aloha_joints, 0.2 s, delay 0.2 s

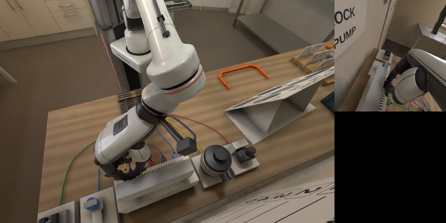R joints 30 44 57 -64 86 83, 645 -502 180, 21 -13 -97, -56 -83 -1, 3, tips 17 51 175, 23 85 178, 10 64 89, -14 61 79, -31 59 72. Torso joints 506. Base. Camera 777 -504 604, -39 41 -82, 72 69 0
[0.532, 0.759, 0.997, -1.124, 1.500, 1.453, 0.02, 0.017, 0.051, 0.175, 0.023, 0.085, 0.178, 0.010, 0.064, 0.089, -0.014, 0.061, 0.079, -0.031, 0.059, 0.072, 0.506, 0.000, 0.000, 0.000]

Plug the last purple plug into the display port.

[0.533, 0.768, 0.986, -1.115, 1.477, 1.454, 0.00, 0.023, 0.076, 0.167, 0.026, 0.059, 0.168, 0.010, 0.064, 0.089, -0.014, 0.061, 0.079, -0.030, 0.058, 0.072, 0.506, 0.000, 0.000, 0.000]
